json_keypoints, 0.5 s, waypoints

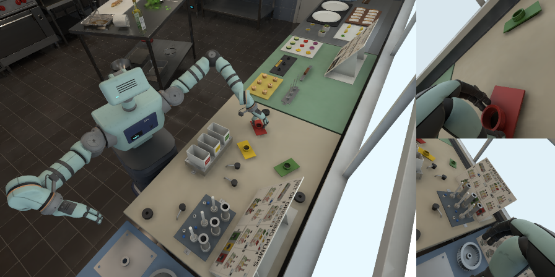R 481 -379 303, 0 0 -100, 82 58 0, 64, tips 13 1 105, 20 77 105, 5 77 105. L 466 540 28, 0 0 -100, -87 -49 0, 43, tips 13 -12 105, 20 -68 106, 5 -67 105. Base. Camera 983 -240 1019, -51 39 -77, 67 74 -7
{"right": {"points": [481.2, -378.6, 422.5, 446.4, -403.0, 302.7, 515.1, -354.4, 302.4], "thumb": [12.5, 0.7, 104.5], "index": [20.1, 77.5, 105.2], "middle": [5.5, 77.5, 105.3]}, "left": {"points": [466.3, 540.0, 148.4, 438.5, 524.3, 28.5, 493.8, 555.0, 28.3], "thumb": [12.7, -11.9, 104.7], "index": [19.9, -68.4, 105.6], "middle": [5.5, -67.2, 105.2]}, "base": [0.0, 0.0, 0.000]}

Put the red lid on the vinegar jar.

{"right": {"points": [481.6, -378.3, 422.4, 446.6, -402.9, 302.6, 515.7, -354.0, 302.2], "thumb": [12.6, -0.1, 104.5], "index": [20.1, 77.7, 105.1], "middle": [5.5, 77.7, 105.3]}, "left": {"points": [466.7, 540.2, 146.7, 449.3, 530.3, 26.8, 483.6, 549.4, 26.7], "thumb": [12.8, -16.7, 104.7], "index": [19.9, -58.1, 105.6], "middle": [5.5, -60.0, 105.2]}}
